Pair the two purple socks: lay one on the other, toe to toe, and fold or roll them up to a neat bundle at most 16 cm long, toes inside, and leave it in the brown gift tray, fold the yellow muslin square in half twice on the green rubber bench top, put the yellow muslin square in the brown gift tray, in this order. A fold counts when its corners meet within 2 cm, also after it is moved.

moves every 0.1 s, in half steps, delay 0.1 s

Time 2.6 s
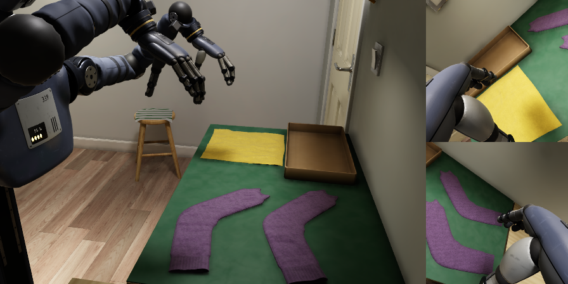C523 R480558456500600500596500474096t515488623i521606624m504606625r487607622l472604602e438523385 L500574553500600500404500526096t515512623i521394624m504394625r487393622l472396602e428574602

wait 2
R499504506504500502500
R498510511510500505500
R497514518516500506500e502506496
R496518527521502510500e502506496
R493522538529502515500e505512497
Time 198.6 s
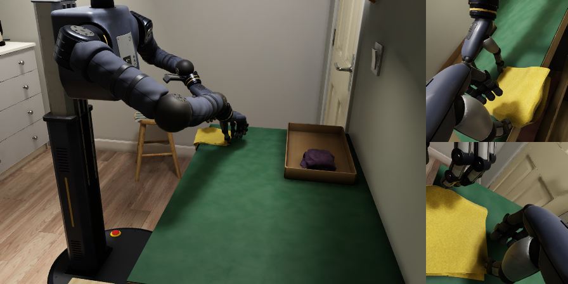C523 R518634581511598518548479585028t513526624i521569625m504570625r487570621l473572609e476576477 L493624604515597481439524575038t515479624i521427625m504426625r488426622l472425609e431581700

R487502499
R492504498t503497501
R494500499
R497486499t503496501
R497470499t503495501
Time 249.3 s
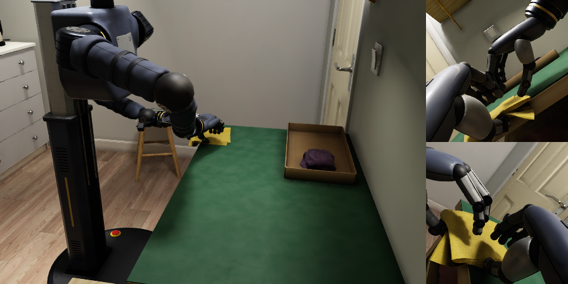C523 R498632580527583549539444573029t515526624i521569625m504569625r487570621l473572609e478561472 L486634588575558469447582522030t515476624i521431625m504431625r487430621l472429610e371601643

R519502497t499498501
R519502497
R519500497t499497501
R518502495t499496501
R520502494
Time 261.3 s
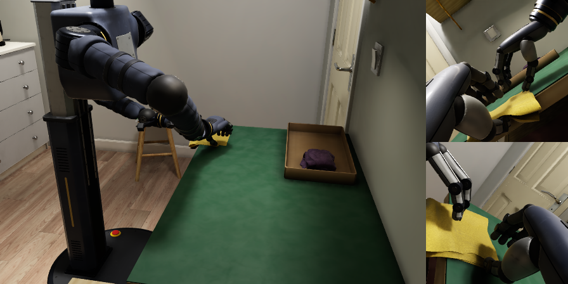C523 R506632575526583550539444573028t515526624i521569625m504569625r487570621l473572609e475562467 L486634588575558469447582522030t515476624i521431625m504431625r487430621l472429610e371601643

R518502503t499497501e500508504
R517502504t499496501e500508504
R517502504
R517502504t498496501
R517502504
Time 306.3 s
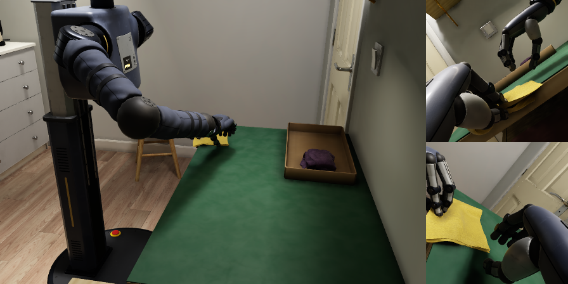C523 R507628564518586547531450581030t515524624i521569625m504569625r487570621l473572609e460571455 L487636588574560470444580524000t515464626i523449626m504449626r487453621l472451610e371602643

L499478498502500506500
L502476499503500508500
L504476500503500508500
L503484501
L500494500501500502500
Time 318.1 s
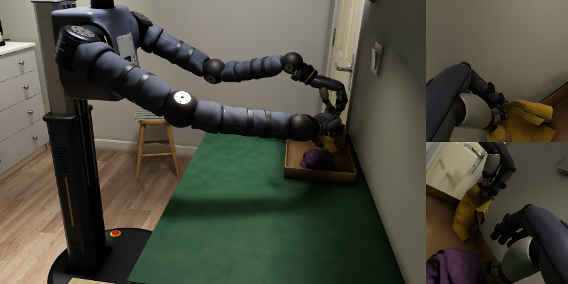C523 R587613529539581544553441561030t515524624i521569625m504569625r487570621l473572609e481576486 L606602564533594490411534529000t515464626i523449626m504449626r487453621l472451610e502582619

L500474486
L500476486
L501482487
L503484486
L503486486
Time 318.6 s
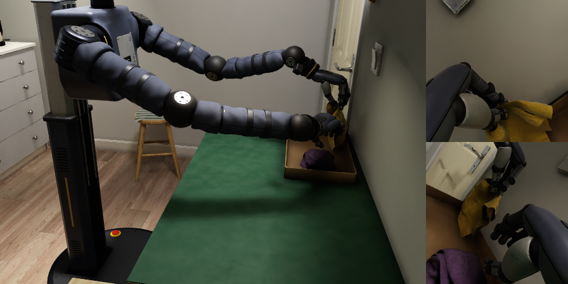C523 R587613529539581544553441561030t515524624i521569625m504569625r487570621l473572609e481576486 L606596561533594490411534529000t515464626i523449626m504449626r487453621l472451610e504578617

L500488486
L501490487
L503494486
L501500490
L497506495
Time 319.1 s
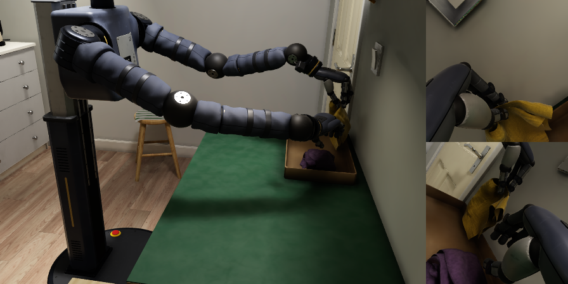C523 R587613529539581544553441561030t515524624i521569625m504569625r487570621l473572609e481576486 L607594557533594490411534529000t515464626i523449626m504449626r487453621l472451610e505575613

L493512500
L489512505
L482512509
L476512511
L475514513
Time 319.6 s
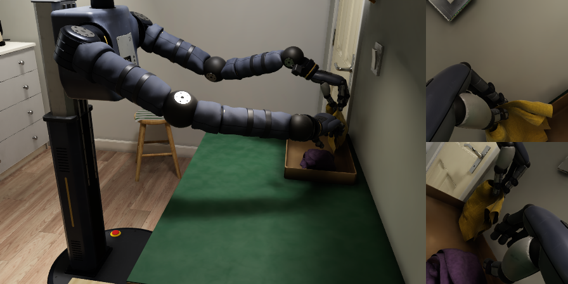C523 R587613529539581544553441561030t515524624i521569625m504569625r487570621l473572609e481576486 L604597557533594490411534529000t515464626i523449626m504449626r487453621l472451610e503579615

L480512513
L484510512
L486512516
L490512518
L492510517
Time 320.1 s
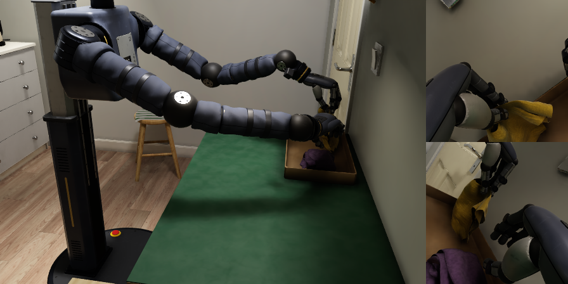C523 R587613529539581544553441561030t515524624i521569625m504569625r487570621l473572609e481576486 L599600561533594490411534529000t515464626i523449626m504449626r487453621l472451610e500586620

L496506512
hold
hold
hold
hold
hold
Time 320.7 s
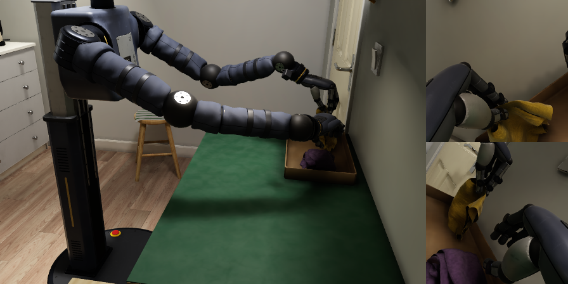C523 R587613529539581544553441561030t515524624i521569625m504569625r487570621l473572609e481576486 L598601563533594490411534529000t515464626i523449626m504449626r487453621l472451610e499588622

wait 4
L499504506500502500500e499500513
L496510512499506498500
L495514518498508497500
L488514519500510496500
L481514519498512494500
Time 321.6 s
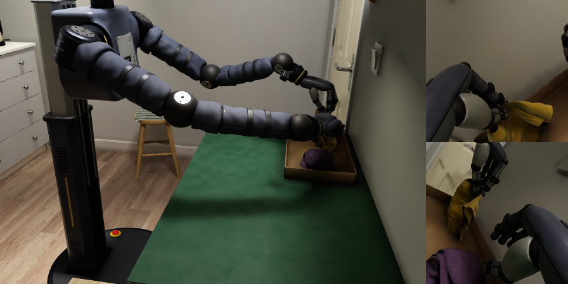C523 R587613529539581544553441561030t515524624i521569625m504569625r487570621l473572609e481576486 L598603565534593488412536532000t515464626i523449626m504449626r487453621l472451610e499589626

L477516519497512495500
L475518521496512493500
L475518521496510493500
L475522521496508493500
L477522519497508492500
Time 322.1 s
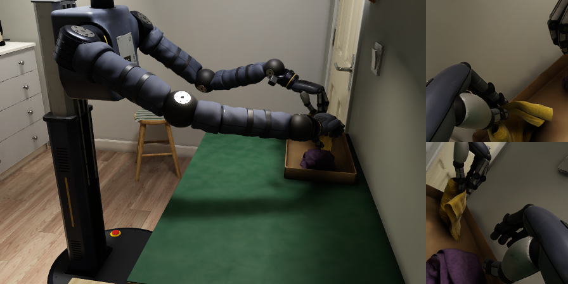C523 R587613529539581544553441561030t515524624i521569625m504569625r487570621l473572609e481576486 L592608570537591482418542540000t515464626i523449626m504449626r487453621l472451610e493596636

L484514512
L493504504499502498500
L500500500
hold
hold
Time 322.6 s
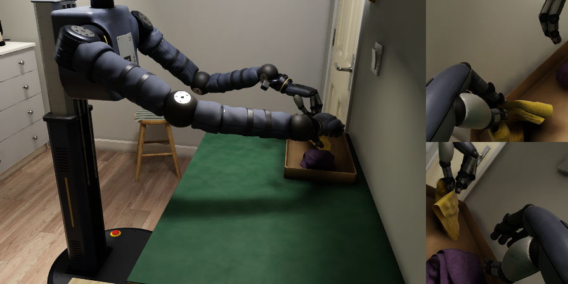C523 R587613529539581544553441561030t515524624i521569625m504569625r487570621l473572609e481576486 L589611573540589479421545542000t515464626i523449626m504449626r487453621l472451610e489599641

hold
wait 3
R491504513506510494500
R483510525512518485500
R478514528514522481500
R479510527514524481500
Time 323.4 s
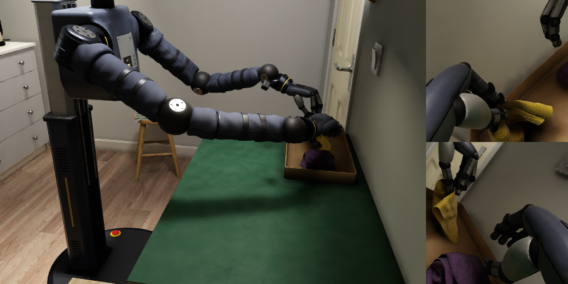C523 R586614531546577544554436555030t515524624i521569625m504569625r487570621l473572609e476582482 L589611573540589479421545542000t515464626i523449626m504449626r487453621l472451610e489599641

R479510530515524483500
R480512532515522483500
R480512532514522481500
R481512526513522483500
R488508515508514490500
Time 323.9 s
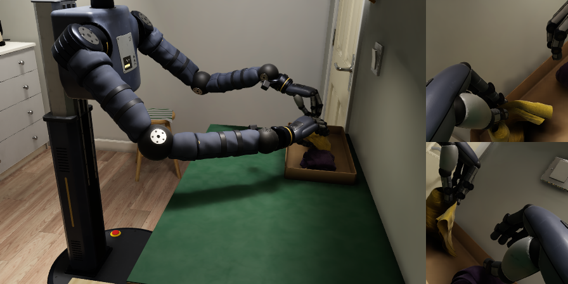C523 R581616539567562542552421534030t515524624i521569625m504569625r487570621l473572609e463601485 L589611573540589479421545542000t515464626i523449626m504449626r487453621l472451610e489599641

hold
hold
hold
L507490496501498502500
L516480492503498505500
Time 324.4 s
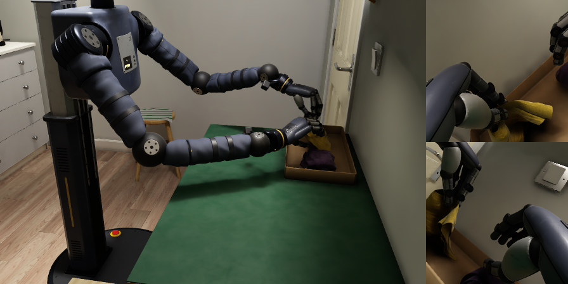C523 R580617541572557540550418528030t515524624i521569625m504569625r487570621l473572609e459606491 L589611573540589479421545542000t515464626i523449626m504449626r487453621l472451610e489599641

L520476490503498505500
L519478488503498505500
L516480492502498506500
L516482495
L516484495502498503500
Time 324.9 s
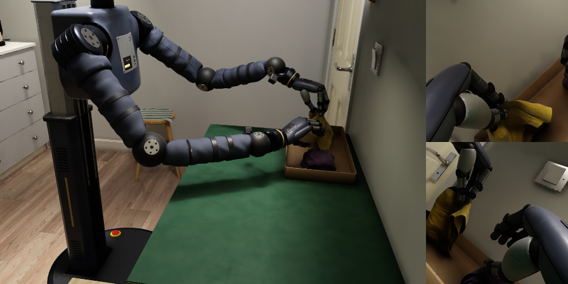C523 R580617541572557540550418528030t515524624i521569625m504569625r487570621l473572609e459606491 L593605571536592482418540542000t515464626i523449626m504449626r487453621l472451610e495593636

L516484495
L516486495501498502500
L512488497501498502500
L506492498
L503496501
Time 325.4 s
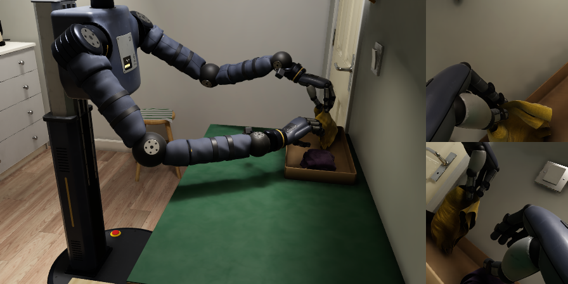C523 R580617541572557540550418528030t515524624i521569625m504569625r487570621l473572609e459606491 L597602570534593484417538541000t515464626i523449626m504449626r487453621l472451610e498589632

hold
L500500500
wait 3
L505486492500498500500
L509472485499496498500
L512468481498496497500
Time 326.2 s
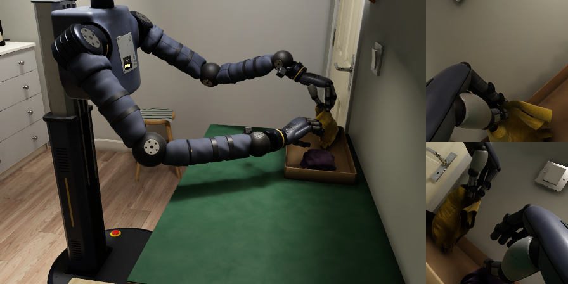C523 R580617541572557540550418528030t515524624i521569625m504569625r487570621l473572609e459606491 L598600569534593484417538540000t515464626i523449626m504449626r487453621l472451610e499588631

L512474481498496497500
L512482481500496496500
L513488480500496496500
L512494478
L511496476499496498500
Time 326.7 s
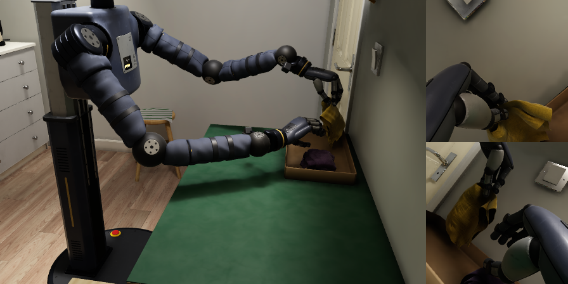C523 R580617541572557540550418528030t515524624i521569625m504569625r487570621l473572609e459606491 L602594564538591484416541537000t515464626i523449626m504449626r487453621l472451610e501584625

L511496476498496497500
L511496476498496497500
L514498477501496497500
L514498474501496497500
L513498473499496498500
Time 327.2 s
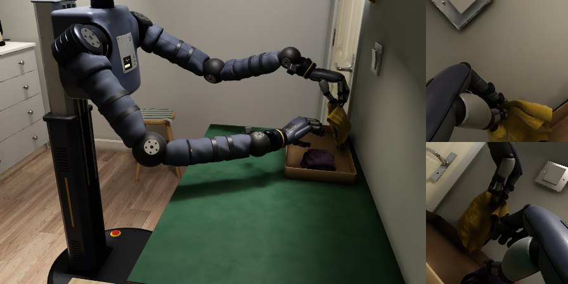C523 R580617541572557540550418528030t515524624i521569625m504569625r487570621l473572609e459606491 L605594558540590485416543533000t515464626i523449626m504449626r487453621l472451610e503581619

L511500476499496498500
L505502482
L501506490
L498512497
L497514502
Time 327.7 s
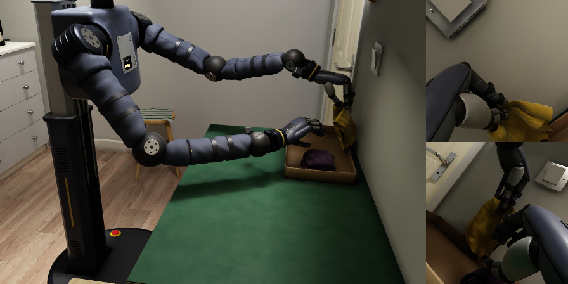C523 R580617541572557540550418528030t515524624i521569625m504569625r487570621l473572609e459606491 L608594552541590485416544531000t515464626i523449626m504449626r487453621l472451610e503578613

L491514508501500502500
L486514511502502503500
L487514513500504504500
L491514515499504503500
L496512519501506502500
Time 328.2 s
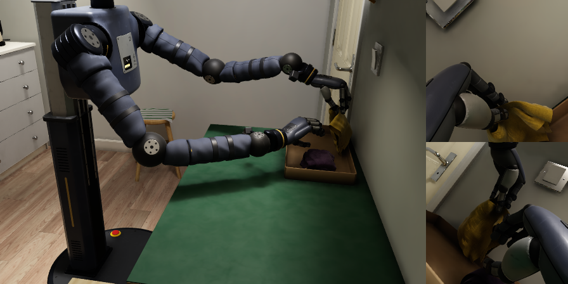C523 R580617541572557540550418528030t515524624i521569625m504569625r487570621l473572609e459606491 L605598554539591485415542533000t515464626i523449626m504449626r487453621l472451610e502581615

L496512519501506502500
L497512518501506502500
L497514518501506502500
L495514515
L493514512500504500500
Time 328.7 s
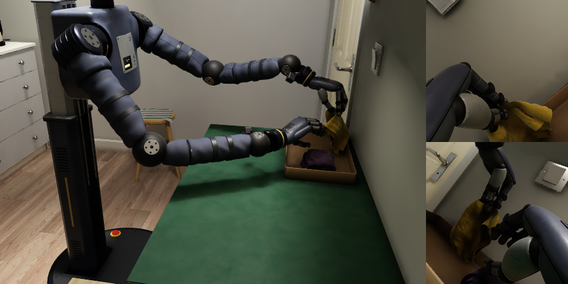C523 R580617541572557540550418528030t515524624i521569625m504569625r487570621l473572609e459606491 L604602559537591484417540537000t515464626i523449626m504449626r487453621l472451610e501584620

L497508507
hold
hold
hold
hold
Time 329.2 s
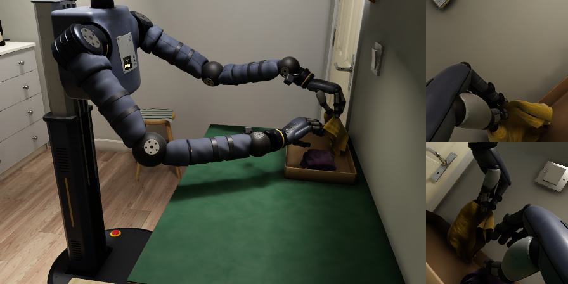C523 R580617541572557540550418528030t515524624i521569625m504569625r487570621l473572609e459606491 L604604560537591483417540539000t515464626i523449626m504449626r487453621l472451610e501585622

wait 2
L493504504
L488506508
L488508510500502500500
L488508510
L486512511500502500500
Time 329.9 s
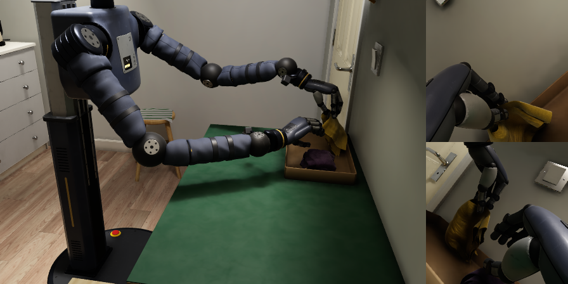C523 R580617541572557540550418528030t515524624i521569625m504569625r487570621l473572609e459606491 L601605562537591483418541540000t515464626i523449626m504449626r487453621l472451610e500587624

L486510511499504498500
L486510511
L486510511499502498500e492512524
L490506506
hold
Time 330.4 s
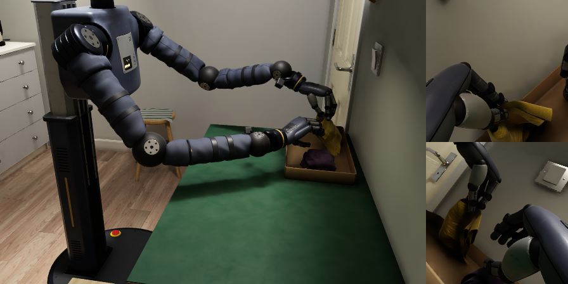C523 R580617541572557540550418528030t515524624i521569625m504569625r487570621l473572609e459606491 L598608565538591482419542541000t515464626i523449626m504449626r487453621l472451610e497591629

hold
hold
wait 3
L503500505
L506502513
L508502516
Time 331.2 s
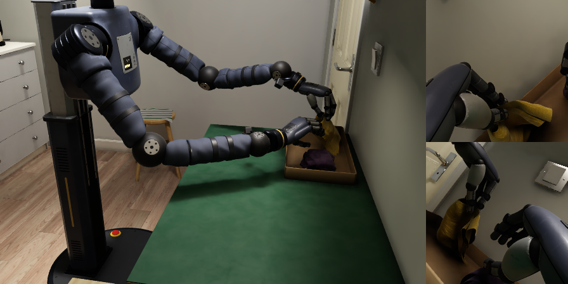C523 R580617541572557540550418528030t515524624i521569625m504569625r487570621l473572609e459606490 L598608565538591482419542541000t515464626i523449626m504449626r487453621l472451610e497591630

R498500501 L507500515
L507500515
L507500515
L507500515
L506500513
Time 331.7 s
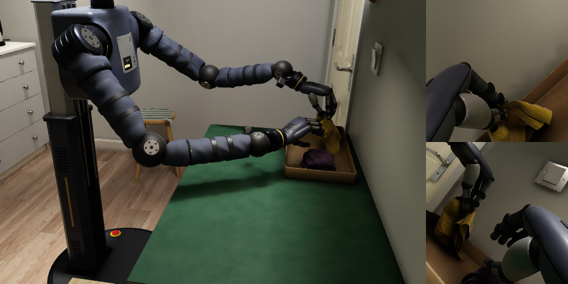C523 R580617541572557540550418528030t515524624i521569625m504569625r487570621l473572609e459607490 L600608569538591482419542541000t515464626i523449626m504449626r487453621l472451610e497591632

L504502510
L502500503
hold
hold
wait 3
R491492496496488505500 L497472499501498502500
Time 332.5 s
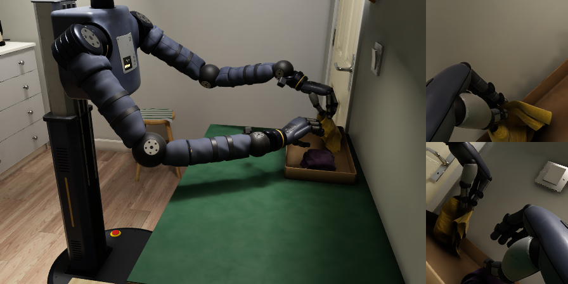C523 R580617541572557540550418528030t515524624i521569625m504569625r487570621l473572609e459607490 L601608571538591482419542541000t515464626i523449626m504449626r487453621l472451610e498590633

R481486493493478512500 L497444499500494504500
R475484487491474513500e520438423 L497434502502492503500
R472488489491472513500 L492444503503492505500
R471488492491472513500 L489456505503494505500
R472490497490472511500 L483464506500494504500
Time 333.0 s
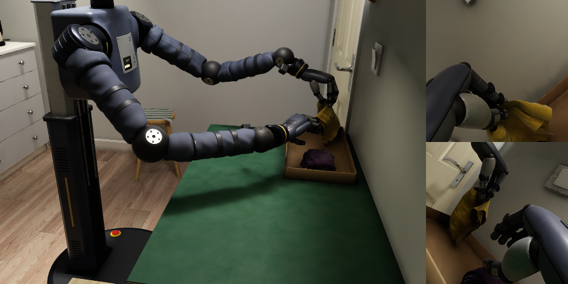C523 R574615539559565548550424542030t515524624i521569625m504569625r487570621l473572609e462595476 L600597571536592485416539537000t515464626i523449626m504449626r487453621l472451610e500586633

R471494499489472509500 L465472513500494504500
R469496500489472509500 L446476515502496503500
R466496503489472509500 L427480520502496503500
R467496504487472509500 L416482525501496502500
R464500506487470509500 L415488526501496502500
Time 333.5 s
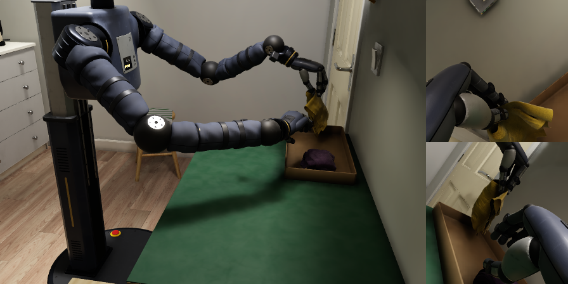C523 R566614539539575554543434561030t515524624i521569625m504569625r487570621l473572609e465586470 L588589575533593487413536534000t515464626i523449626m504449626r487453621l472451610e498589638

R462500508488472508500e513472494 L415494523500498504500
R460502509487472506500e510474494 L419500521500498504500
R459504510487472506500e512478497 L421502522502498503500
R457506511487472506500e511482498 L424506522
R460506511489474505500 L424508522502500506500
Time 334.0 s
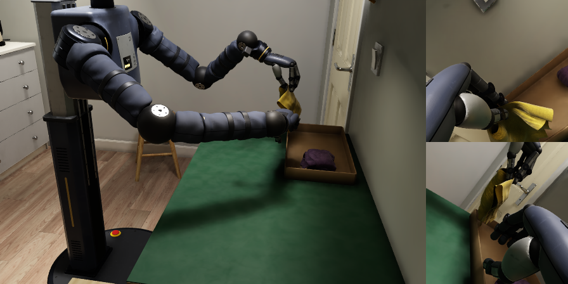C523 R554615541520583552529445578030t515524624i521569625m504569625r487570621l473572609e468579468 L566587581532594489411534531000t515464626i523449626m504449626r487453621l472451610e490596648

R474504507492482503500 L426512521502500506500e472514534
L432512520e470512535
L440512517
L448512514501500502500
L455514512
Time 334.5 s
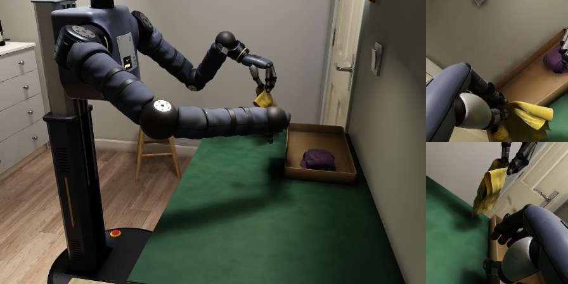C523 R548616543511587549519450585030t515524624i521569625m504569625r487570621l473572609e470577468 L547590587530595490410532531000t515464626i523449626m504449626r487453621l472451610e482600657

L463514509
L469516508
L475518506
L491520501501500502500
L508524497502500503500
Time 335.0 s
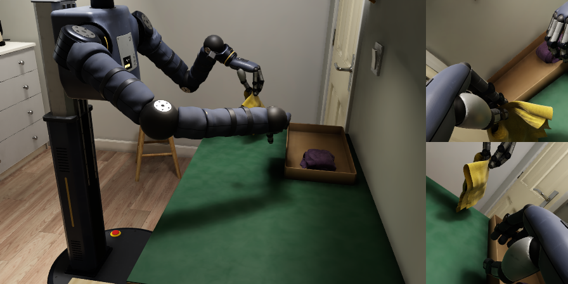C523 R548616543511587549519450584030t515524624i521569625m504569625r487570621l473572609e470577468 L537594589530595490410531531000t515464626i523449626m504449626r487453621l472451610e475603662

R500500500 L520526494500500504500
L523528492
L526528493500500504500
L531528492
L534530490502500503500
